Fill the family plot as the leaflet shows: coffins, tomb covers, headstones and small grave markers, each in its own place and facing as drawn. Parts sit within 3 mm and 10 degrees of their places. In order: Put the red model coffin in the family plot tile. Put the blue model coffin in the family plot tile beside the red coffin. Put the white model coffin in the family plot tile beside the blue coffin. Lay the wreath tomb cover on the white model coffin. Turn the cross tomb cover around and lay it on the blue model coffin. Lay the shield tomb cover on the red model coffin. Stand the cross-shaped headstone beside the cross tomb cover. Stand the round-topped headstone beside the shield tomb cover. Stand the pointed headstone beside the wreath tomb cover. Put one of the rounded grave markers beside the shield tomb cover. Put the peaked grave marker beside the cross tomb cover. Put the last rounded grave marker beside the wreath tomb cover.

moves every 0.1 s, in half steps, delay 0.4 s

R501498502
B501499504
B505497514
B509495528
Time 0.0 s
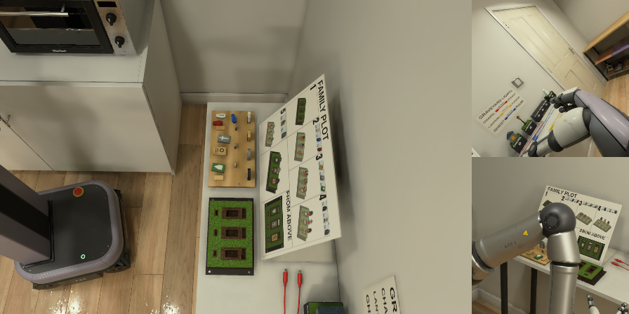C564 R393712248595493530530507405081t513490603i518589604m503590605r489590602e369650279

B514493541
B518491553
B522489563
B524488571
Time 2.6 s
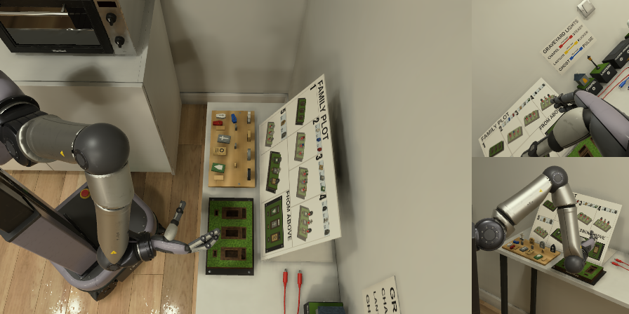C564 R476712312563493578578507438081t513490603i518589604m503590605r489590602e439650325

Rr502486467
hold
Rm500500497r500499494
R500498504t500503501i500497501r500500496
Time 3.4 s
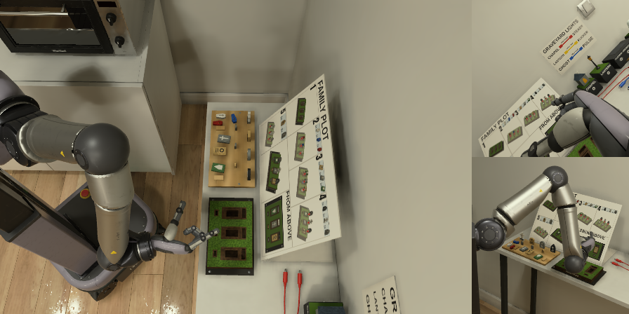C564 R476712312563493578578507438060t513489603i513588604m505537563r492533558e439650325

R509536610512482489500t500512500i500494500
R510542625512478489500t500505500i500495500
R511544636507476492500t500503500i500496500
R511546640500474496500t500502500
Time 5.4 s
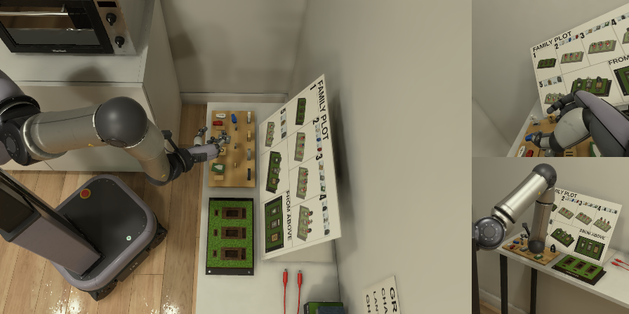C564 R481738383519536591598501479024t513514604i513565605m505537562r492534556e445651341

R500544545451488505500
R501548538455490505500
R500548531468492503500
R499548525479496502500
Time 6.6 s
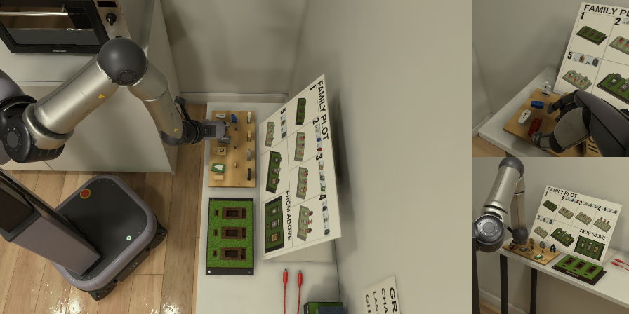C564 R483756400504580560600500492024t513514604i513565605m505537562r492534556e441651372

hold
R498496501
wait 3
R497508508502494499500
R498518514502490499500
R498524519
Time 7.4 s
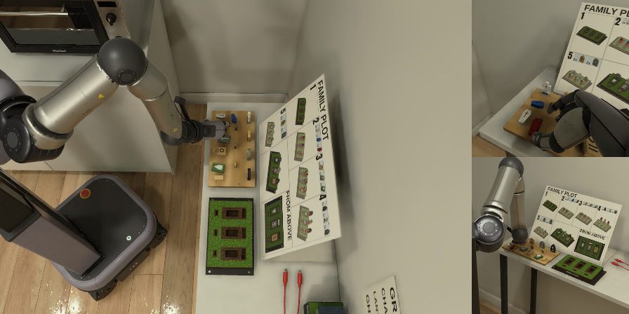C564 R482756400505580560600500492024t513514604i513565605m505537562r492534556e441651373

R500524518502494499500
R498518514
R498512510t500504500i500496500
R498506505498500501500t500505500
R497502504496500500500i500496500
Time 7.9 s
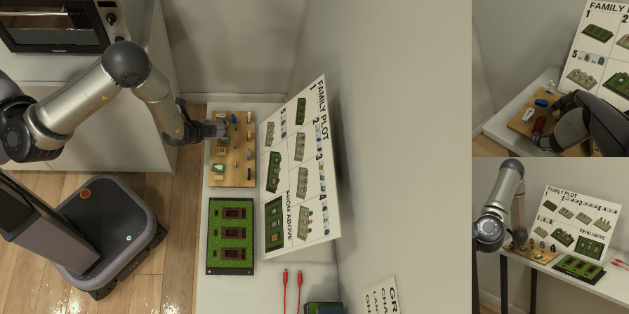C564 R482759402502580561600500496024t513514604i513565605m505537562r492534556e442653373

Rt500504500i500496500
Rt500503500i500496500
Rt500503500i500496500
Rt500502500i500498500
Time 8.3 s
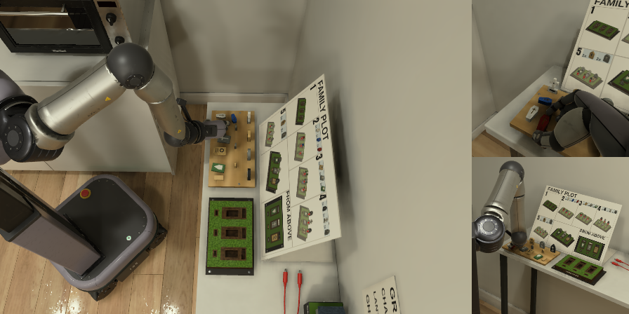C564 R482761404502579561600500497019t513518604i513562605m505537562r492534556e443655374

Rt500506499i500494499m500500499r500500498
Rt500510497i501490497m500500497
R498496501i501489497r500500497
R498484496498500501500t501512497i502488497m500500497
R501470488496500500500i501489498m500500497r500500498
R503462467487502500500r500500498
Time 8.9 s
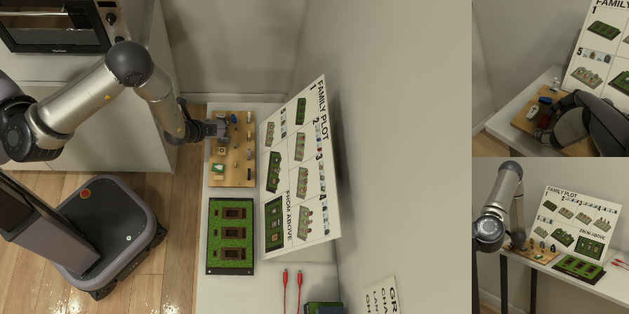C564 R482761404502580559600500497016t513520605i513559605m505537562r492534555e443655375

R509462442475502499500m500500497r500500498
R512468413466502499500
R516474389461502502500t501511498m500500498r500500498e474460489
R518480372461500502500m500500498r500500498
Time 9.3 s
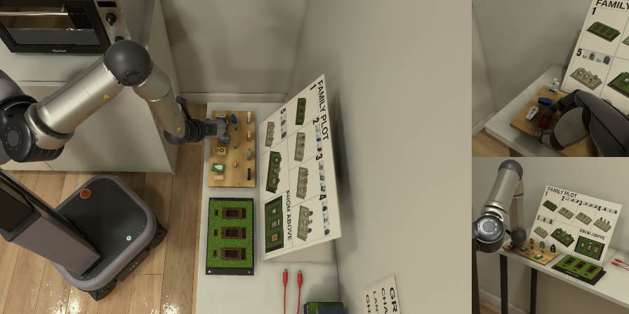C564 R482759403502581559600500497014t513521604i513558605m505537558r492534552e442654374

R521486364465502502500
R519490360473502500500
R521494359480502501500m500501499r500501499
R520496358488502499500
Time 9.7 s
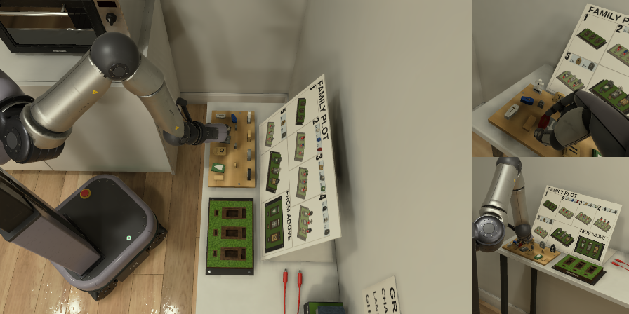C564 R484755392502589546600500496014t513521604i512559605m505537555r492534550e438647373

R520498358497502499500e521504391
R519500356506502499500e516512373
R518502359513502498500r499501499e513520366
R515506367517500498500e508528370
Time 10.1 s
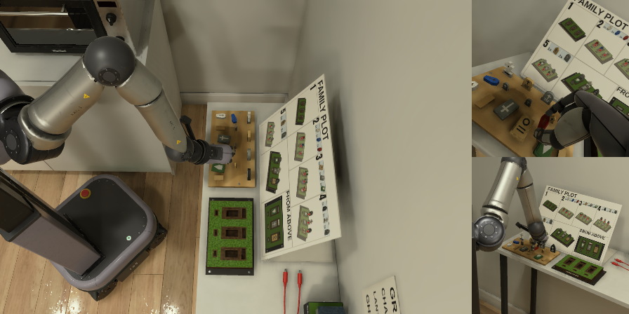C564 R488753370502595532600500495014t513521604i512558605m505537553r492534548e438644365

R512510382520500499500
R508518411518500500500
R504522437513500500500
R501518466
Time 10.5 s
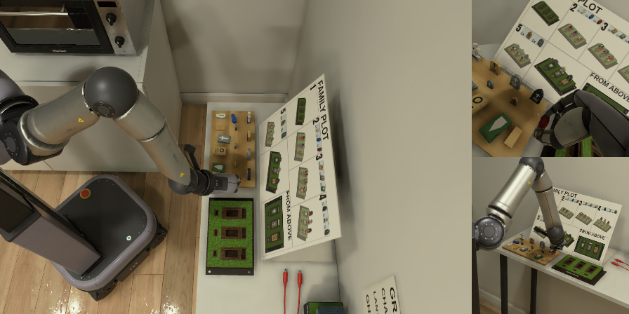C564 R491753348503594533600499494015t513521604i512558605m505538553r492535547e441645347

hold
hold
hold
hold
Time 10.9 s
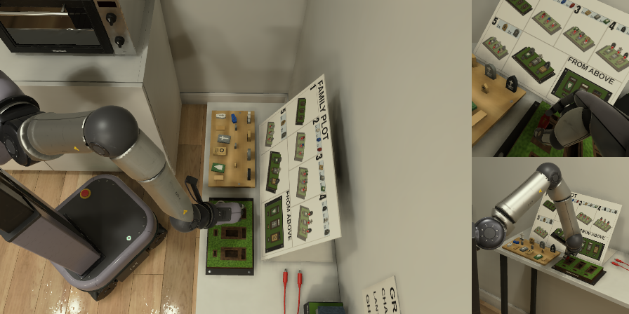C564 R493755333503591542600499494015t513521604i512558605m505538553r491535547e442650332

hold
hold
R499498503
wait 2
R502502504501496497500
R504504503500492496500
R504510503
R503510501
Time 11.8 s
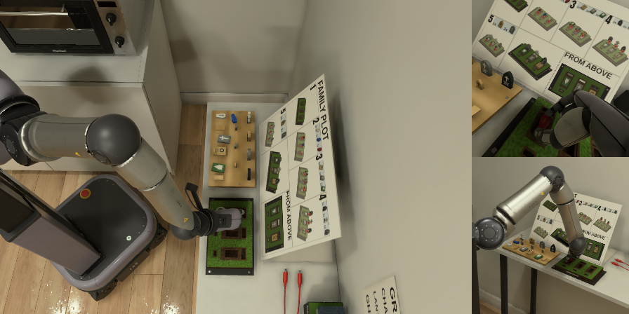C564 R493757331503590543600499494015t513521604i512558605m505538553r491535547e442652330

R501508502
R500504504
hold
hold
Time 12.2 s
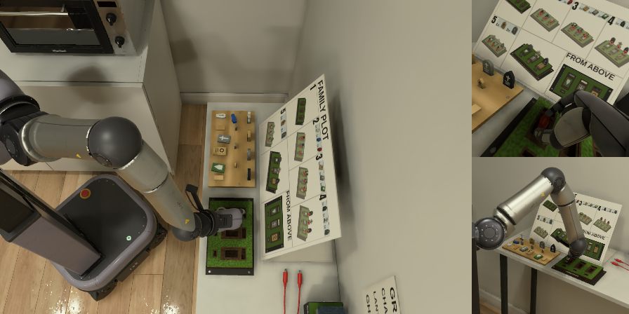C564 R494758331503590543600498497015t513521604i512558605m505538553r491535547e443653330

hold
R497500504498500501500
hold
R495500503
Rt500508498i502491498r500501500
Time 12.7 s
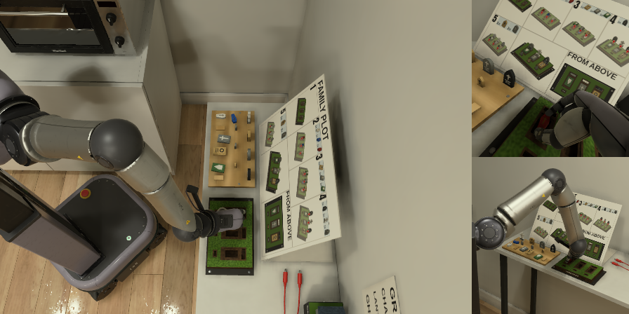C564 R494758331503590543600497498014t513521604i512559605m505538553r491535547e443654329

R496500502502500499500t500502499i501497499r500501500
R496500502504500500500t500499500i500501500r500499500
Rt500497500i499501500r500499500
Rt500495501i499502500
Rt500494501i500502500
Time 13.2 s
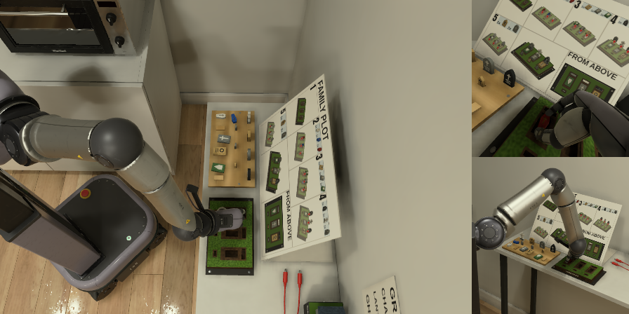C564 R494758331503590542600498498014t513522604i512559605m505538553r491536547e443654329

R498498501
R498490501t500493501
R498480501497502499500t500492501
R497476513500510500500t500492500e496480527
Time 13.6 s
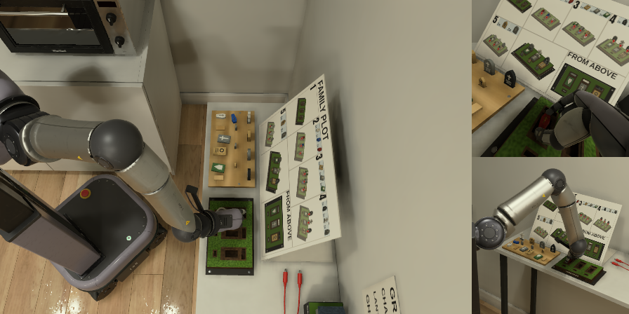C564 R494758331503590544600498498016t512522604i512562606m505538553r491535547e443654329

R497476529502520499500t500498500m500499504r500499503e498476544
R492482551504532500500t500501500m500500505r501498505e499474555
R489484571506542499500m500500505r501498505e498472562
R487490585509548500500m500500505r500500505e499474572
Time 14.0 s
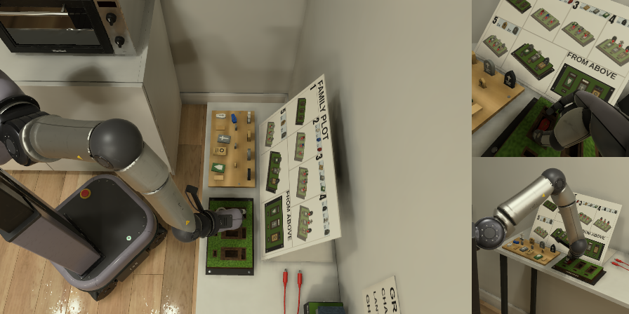C564 R494758331503590544600498498022t512516605i512564606m505538553r491535547e443653329

R484492593511550499500m500499504
R484496596510550497500r500501503
R483496598508552498500m500500502
R483498598507552496500r500500501
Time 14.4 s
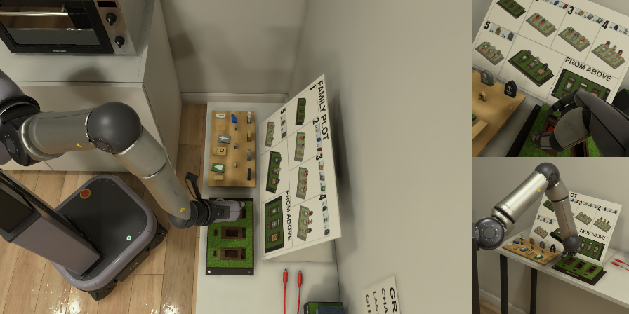C564 R493754337510589545599498484023t513515605i512564606m505537558r492533551e442649337

R483500598507552496500
R483500598509552495500i500499500
R483500598509552495500
R483502598508552494500
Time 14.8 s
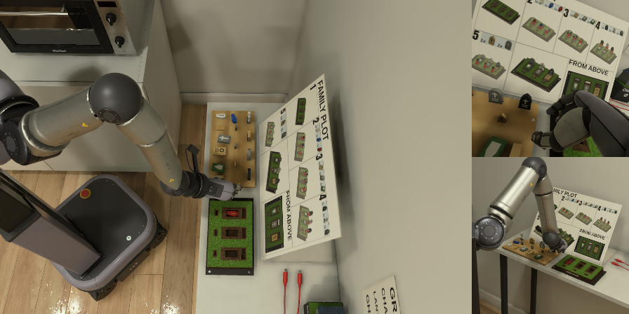C564 R492753352523586545591498458022t513515605i512564606m505536562r492534555e442646351

R484502600508552494500
R484502600507552492500e414532649
R484502602507552492500e403540641
R484502605507550492500e415538610
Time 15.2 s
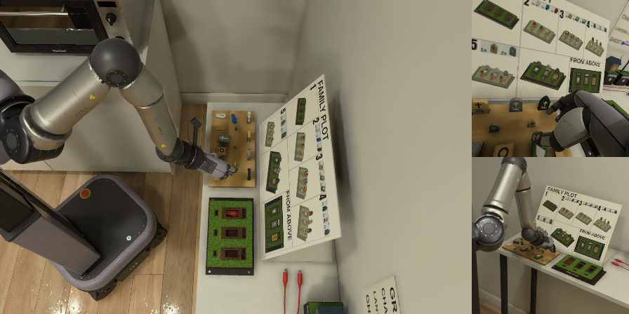C564 R491753367536584541576499435022t513515605i512563606m505537562r492534555e439647371

R484504607507550492500e444534571
R484506607507552492500e476530537
R486508601507552492500
R488510591505550493500
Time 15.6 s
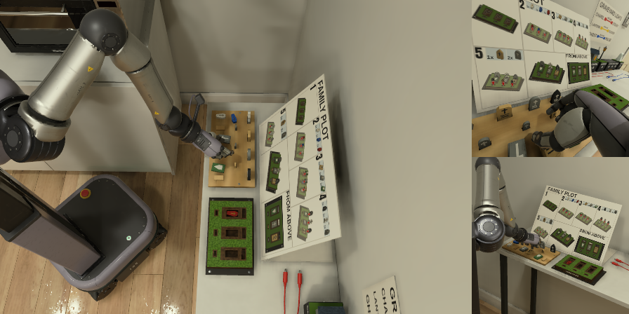C564 R490753381550581532556498417022t513515605i512563606m505537562r492534555e428651393

R491512581504546494500
R499514559503538496500
R505516540501528497500
R506512521
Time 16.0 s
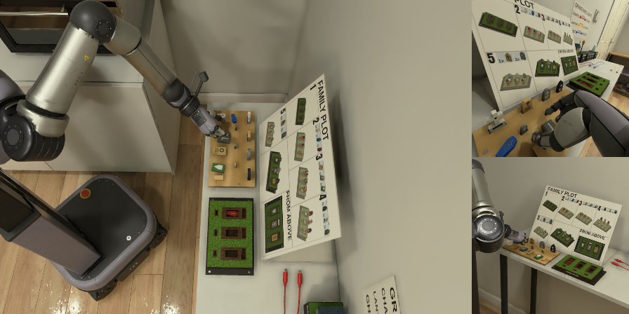C564 R489753397561577520532499405022t513515605i512563606m505537562r492534555e421656402

hold
hold
R498500501
hold
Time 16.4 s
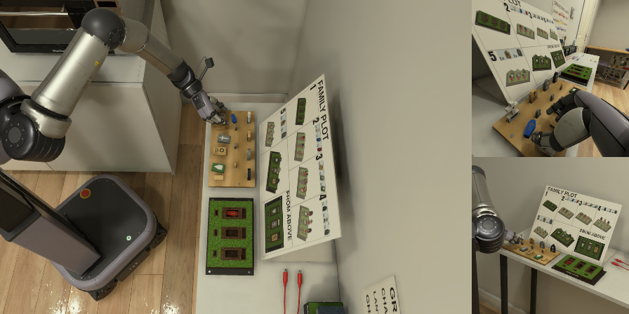C564 R489756408566575507511500401022t513515605i512563606m505537562r492534555e424662403

hold
hold
hold
hold
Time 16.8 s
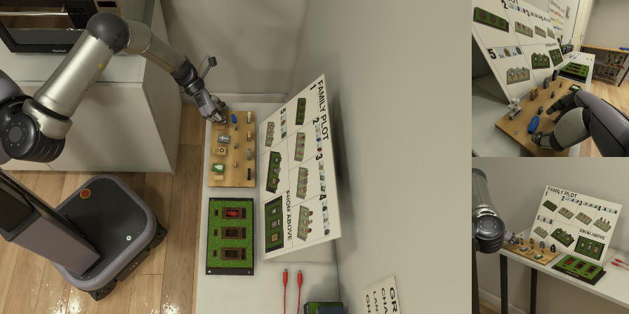C564 R489757409567574505508500400022t513515605i512563606m505537562r492534555e425665404

R496498497
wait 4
R509506500503502496500
R517514503502502495500
R523520502502502495500
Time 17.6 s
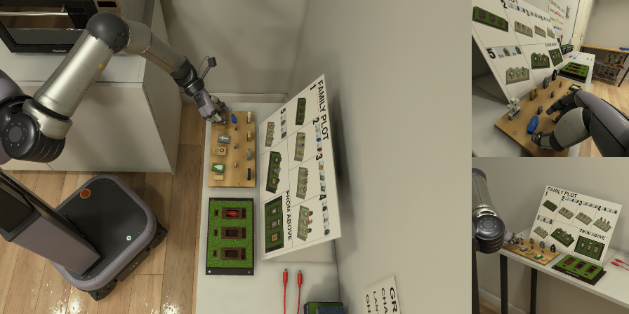C564 R489757409567574505508500400022t513515605i512563606m505537562r492534555e425665404

R521520503
R516516501501500497500
R510510502t500505500i500495500
R504506500501498502500i500494500
Rt500505500i500494500
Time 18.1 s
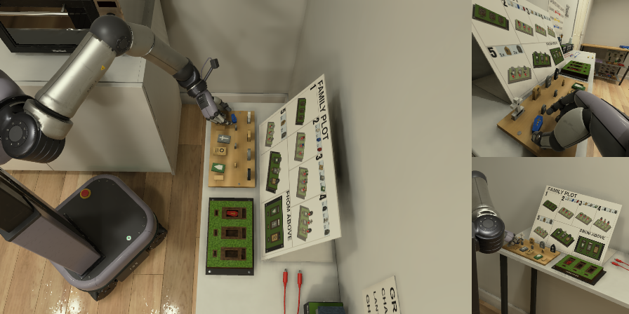C564 R492759409568573505507500400022t513515605i512563606m505537562r492534555e426667404

R500500500500500504500t500501500i500498500
Rt500505499i501494499
Rt500509498i501490498m500500497r500500498
Rt501512497i502487497
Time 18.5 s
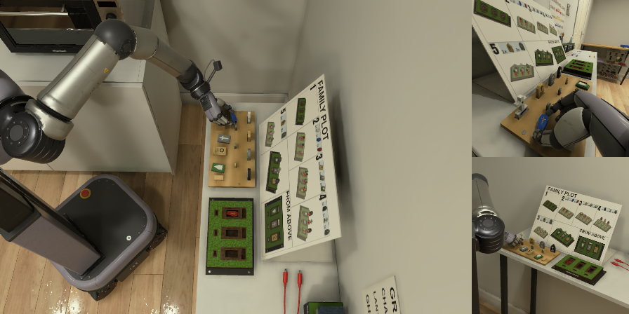C564 R494761409568573506508501400017t513519605i512559606m505537562r492534555e428670404

Rr500500497
Rt501513497i502487496m500500497
R499496498i501487496r500500498
R498482496m500500497r500500498
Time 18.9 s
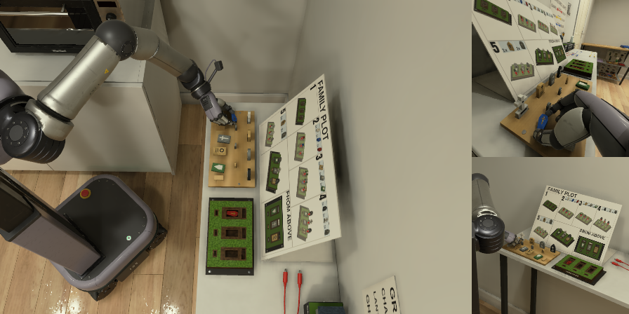C564 R494761409567574505507501400015t513520605i513558606m505537561r492534554e428670403

R497466490500498500500
R499454471500488500500m500500497r500500498
R499450449499476503500
R500456421497464504500m500500498r500501498e470428486
R499462397496458504500
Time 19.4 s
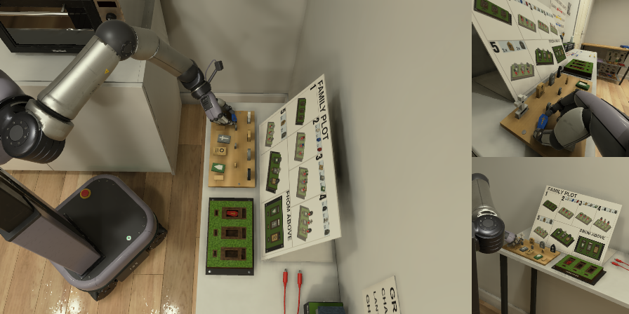C564 R494761409567574505507501400015t513520604i513557605m505537557r492534551e428669403

R497472383496456506500
R497478374495456507500i502488497m500501499r500501498e483462488
R496484368494456510500e527456446
R495488366494456510500e566452399
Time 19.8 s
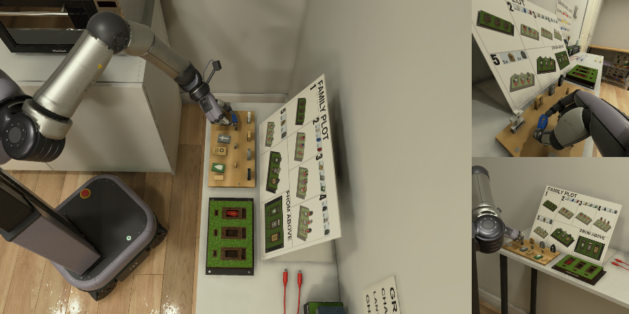C564 R494754403566574512517500402015t513520605i512557605m505537554r492534549e426660401

R495494366496454509500
R497498369496450506500
R496500372496448506500
R495500375496448504500
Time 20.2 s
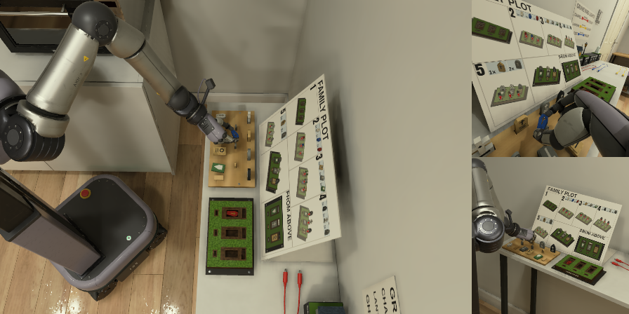C564 R495750385560576525540498408015t513520605i513557605m505537553r492536547e423653399

R495500375496448504500
R496502372493450504500
R497504369493450504500
R497506369493450504500
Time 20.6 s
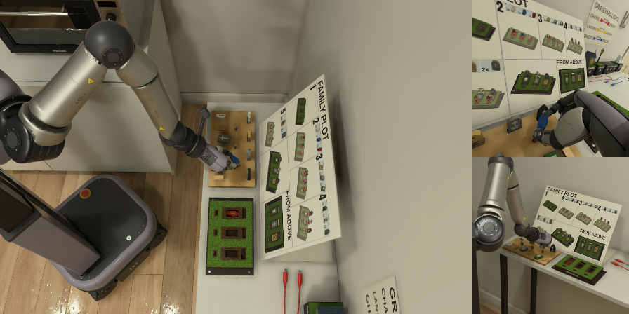C564 R495749364549580535561498421015t513520605i513557605m505538553r492536547e436646376

R497508369493450504500e498524377
R496512372492450502500e504536402
R496518386492452502500e514546435
R497524405492458502500e523554457
